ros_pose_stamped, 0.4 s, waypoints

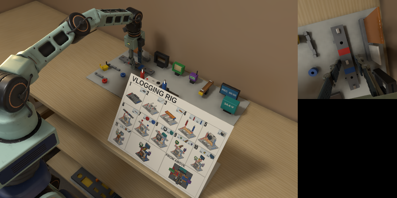R 752 95 34, 11 -1 -99, 99 0 11, 49. Base. Camera -198 -658 912, 60 41 -69, 61 -79 5
pose: {position: {x: 0.7521, y: 0.0947, z: 0.0343}, orientation: {x: 0.706, y: 0.706, z: 0.036, w: 0.041}}
gripper: {position: 0.0493}
base: {forward: 0.0000, left: 0.0000, turn_left: 0.000}

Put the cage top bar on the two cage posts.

pose: {position: {x: 0.7522, y: 0.0949, z: 0.0345}, orientation: {x: 0.703, y: 0.709, z: 0.036, w: 0.041}}
gripper: {position: 0.0003}
base: {forward: 0.0000, left: -0.0002, turn_left: 0.000}
